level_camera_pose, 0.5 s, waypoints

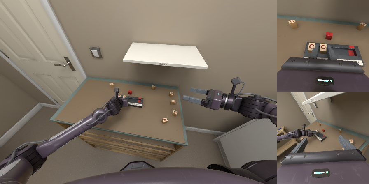R 255 345 307, -75 31 59, 66 28 69, 110. L -109 550 448, 14 56 81, 98 0 -17, 29. Base. Camera 1480, 0 74 68, 100 0 0
R564586327425531559566528569110 L473637362514556581598500483029 B500500500

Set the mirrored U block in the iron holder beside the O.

R560591335440536571580525555070 L467626356517556581598500479029
